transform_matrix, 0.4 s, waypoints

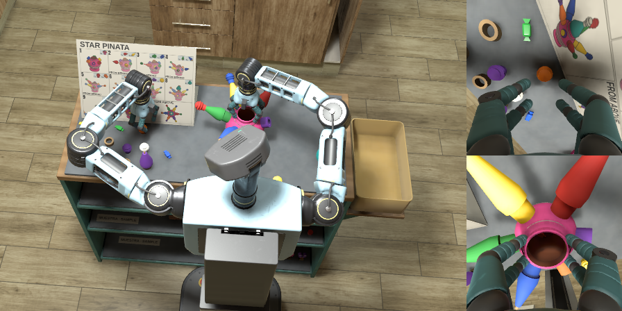R 488 3 1031, 0 0 -100, -19 -98 0, 54, tips 18 -31 130, 19 38 131, -19 38 131, -19 -31 130. L 480 358 948, 0 0 -100, 90 -43 0, 40, tips 18 29 130, 19 -28 130, -19 -27 131, -19 27 131. Base. Camera -635 45 2566, 53 -1 -85, 5 -100 4
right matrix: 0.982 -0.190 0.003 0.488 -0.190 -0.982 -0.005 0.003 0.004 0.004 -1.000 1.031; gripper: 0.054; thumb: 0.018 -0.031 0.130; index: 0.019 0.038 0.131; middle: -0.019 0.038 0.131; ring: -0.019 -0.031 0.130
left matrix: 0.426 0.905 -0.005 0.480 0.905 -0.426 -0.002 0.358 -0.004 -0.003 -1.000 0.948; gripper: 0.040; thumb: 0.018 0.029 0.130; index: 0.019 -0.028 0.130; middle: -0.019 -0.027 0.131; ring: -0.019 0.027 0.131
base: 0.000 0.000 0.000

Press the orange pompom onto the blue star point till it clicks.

right matrix: 0.981 -0.193 0.001 0.488 -0.193 -0.981 0.004 0.004 0.000 -0.004 -1.000 1.026; gripper: 0.039; thumb: 0.019 -0.024 0.129; index: 0.020 0.019 0.129; middle: -0.018 0.018 0.128; ring: -0.018 -0.018 0.128
left matrix: 0.426 0.905 -0.006 0.481 0.905 -0.426 -0.003 0.357 -0.005 -0.004 -1.000 0.913; gripper: 0.042; thumb: 0.018 0.029 0.131; index: 0.019 -0.029 0.132; middle: -0.019 -0.029 0.132; ring: -0.019 0.029 0.132
